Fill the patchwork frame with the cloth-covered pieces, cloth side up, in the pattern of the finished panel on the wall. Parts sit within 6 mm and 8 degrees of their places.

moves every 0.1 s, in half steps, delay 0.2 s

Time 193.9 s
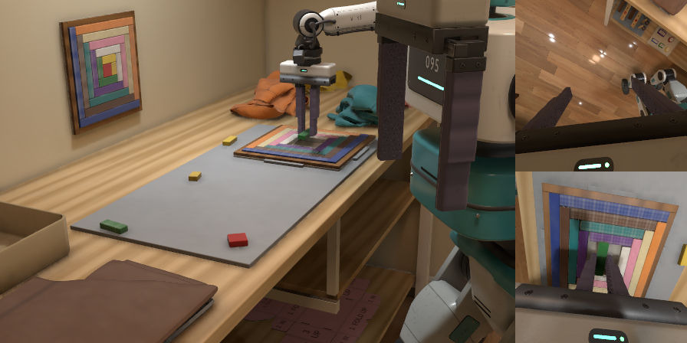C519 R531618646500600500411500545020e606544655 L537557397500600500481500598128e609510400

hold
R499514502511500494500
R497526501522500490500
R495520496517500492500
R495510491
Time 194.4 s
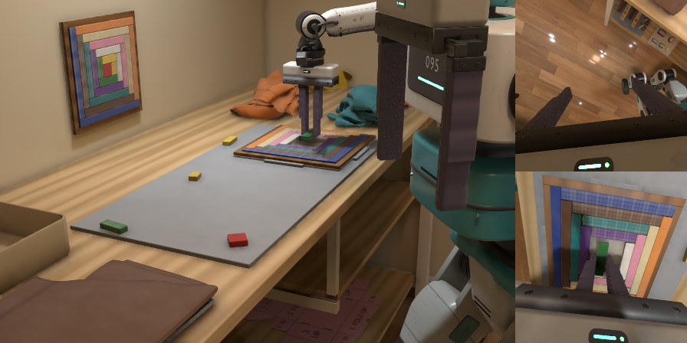C519 R532619647502600503411500545020e605543655 L537557397500600500481500598128e609510400

R498510495489500506500
R499518497477500511510
R500516500483500508500
R499508502
R499502502499500502500
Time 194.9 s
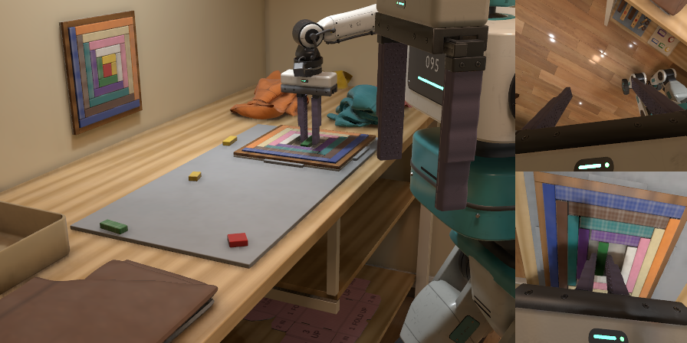C519 R531624646501600503411500546020e604543655 L537557397500600500481500598128e609510400

hold
hold
hold
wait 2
R500500500497500492500
R500498500491500485500
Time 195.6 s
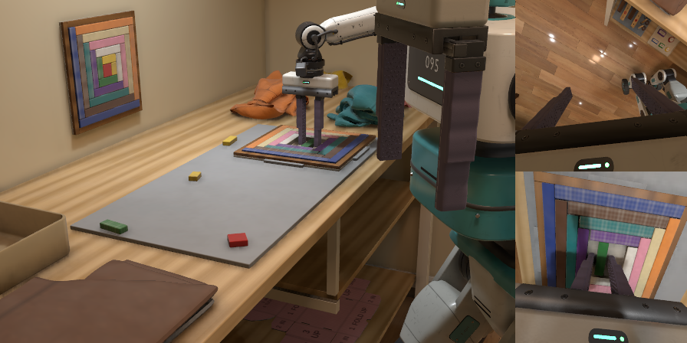C519 R531625646500600500411500545030e605543655 L537557397500600500481500598128e609510400

R498496499490500482500
R500496500490500482500
R501496498492500483500
R501496498492500483500
R503498499490498482500
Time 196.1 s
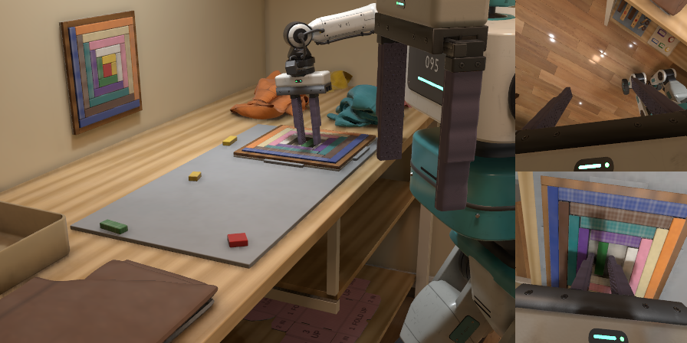C519 R531624646512599493412514545030e597544657 L537557397500600500481500598128e609510400

R505498498491498485500
R515498491495500491500
R526498488e516502499
R526500488
R517500492
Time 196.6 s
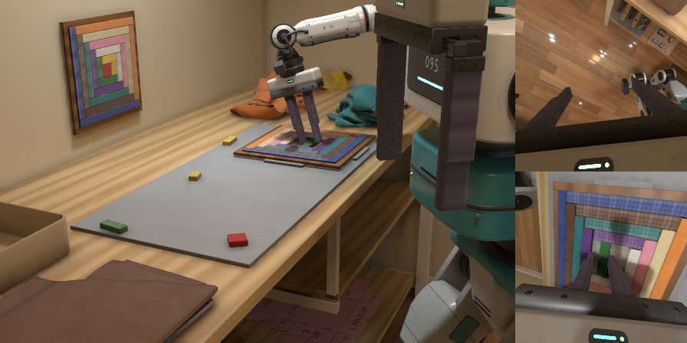C519 R533623645526596486414529543030e590546658 L537557397500600500481500598128e609510400

R509500495
hold
hold
R495498502
R489494506
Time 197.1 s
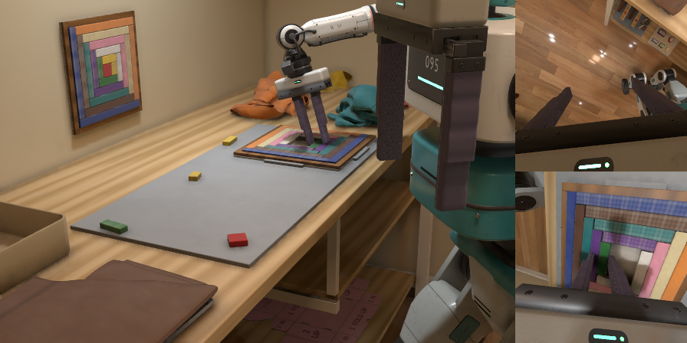C519 R537623644525596487414529543030e594546657 L537557397500600500481500598128e609510400

R488480508
R488468503500502500500
R475472482499510502500
R459480459500518504500
R444486439499526506500
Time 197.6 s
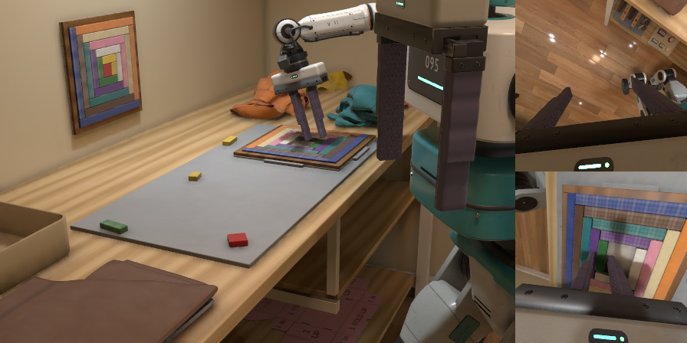C519 R535619645526596486415529543030e592546658 L537557397500600500481500598128e609510400

R433490425498532508500
R429494419498534508500
R428496418498536508500
R427496420498536510500
R427496420499536511500
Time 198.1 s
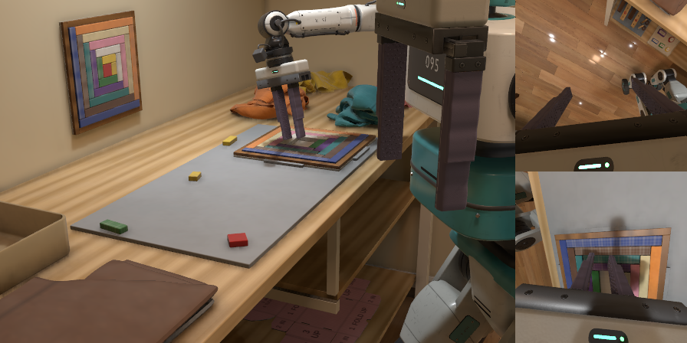C519 R519615628516597480427525564030e581549658 L537557397500600500481500598128e609510400

R428496418500536509500
R428498418500536509500
R427498420502536510500
R428498421502536510500
R428500421502536510500e420518468
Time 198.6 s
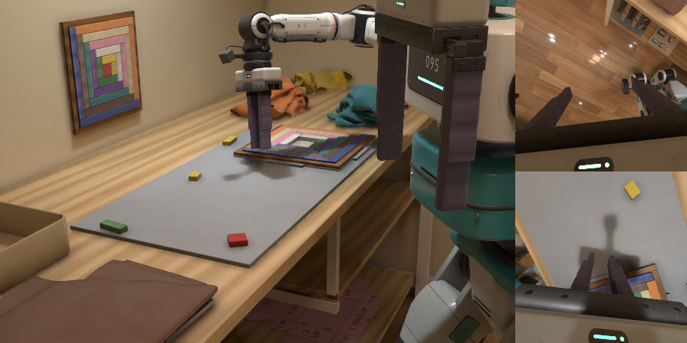C519 R499614605500598478451519585030e564555656 L537557397500600500481500598128e609510400

R428500423503536508500
R428500423505536509500
R430502422505534509500
R430502422505534509500
R430502422505534509500
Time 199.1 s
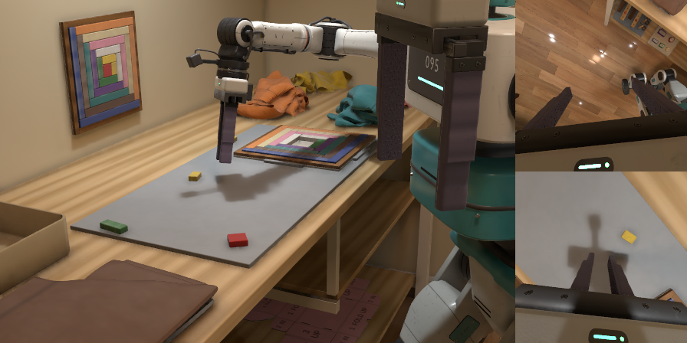C519 R479614583486598484481513597030e541561646 L537557397500600500481500598128e609510400

R430502422506534507500
R431502424506534507500
R431504424506534507500
R431506424507534508500
R429504424508534506500
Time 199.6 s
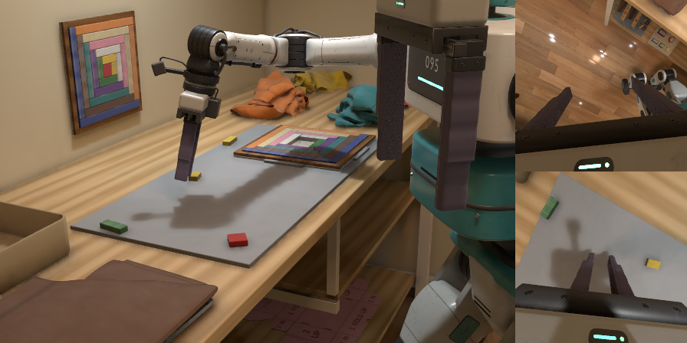C519 R459614561476597495512508599030e519564623 L537557397500600500481500598128e609510400

R431504424506534505500
R435506431506532505500
R438508434506528505500
R447506443506524505500
R457506454505520503500
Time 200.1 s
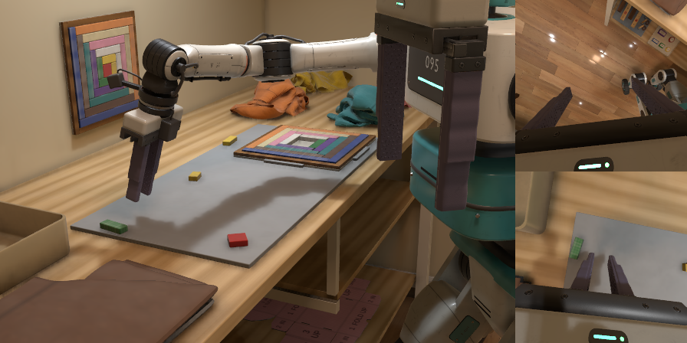C519 R441616540473596510543502590030e507562590 L537557397500600500481500598128e609510400

R471504471503512503500
R489502491501504503500
hold
hold
R497506501
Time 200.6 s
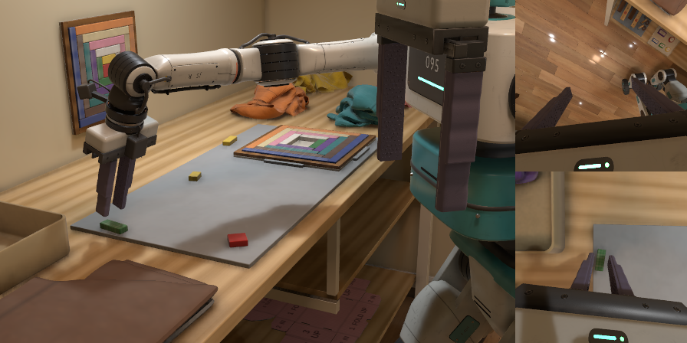C519 R431617529473595519556500583030e508558564 L537557396500600500481500598128e609510400

R500526500500502500500
R502544501
R499542502
R499526502
R500512500
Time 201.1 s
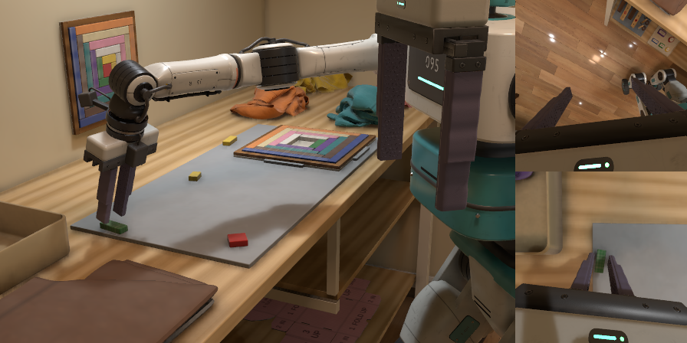C519 R431622530473595519557500582030e508561564 L537557397500600500481500598128e609510400

hold
hold
R500500500500500500484
hold
hold
hold
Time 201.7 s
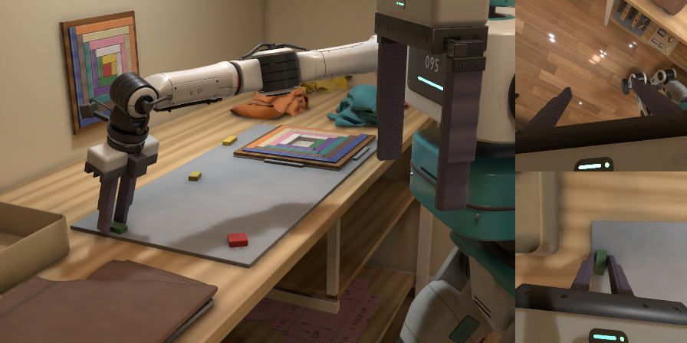C519 R431626530473595519557500582030e508562564 L537557397500600500481500598128e609510400

hold
hold
R500500500500500500491
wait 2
R500480500
R503462503
R514462517
R531472538
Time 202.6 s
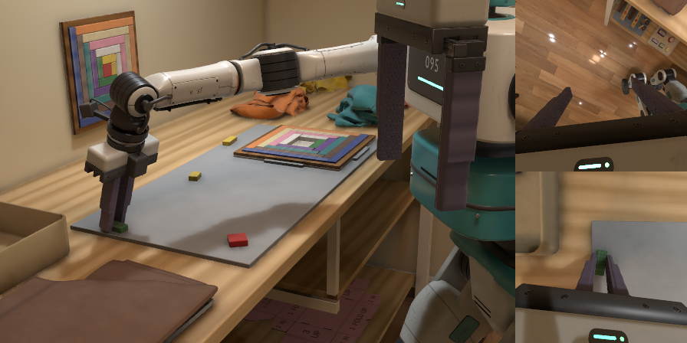C519 R431624530473594519557500582020e508562564 L537557397500600500481500598128e609510400

R547480561498498499500
R561486574499496497500
R566490581
R566494581501498498500
R566496581501498498500
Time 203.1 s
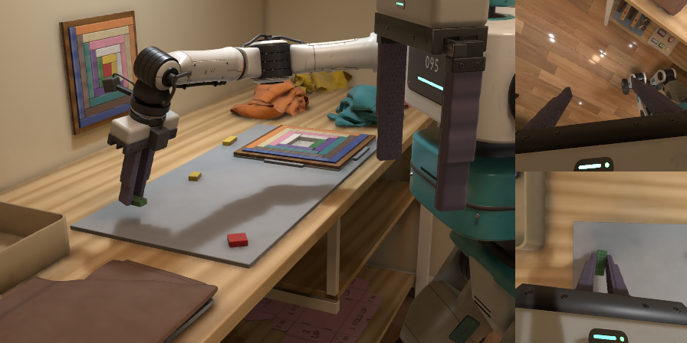C519 R441616542472594518555501583020e507562588 L537557397500600500481500598128e609510400

R566498581
R565500583502498496500
R565498583
R568498582499498497500
R566500581499498497500
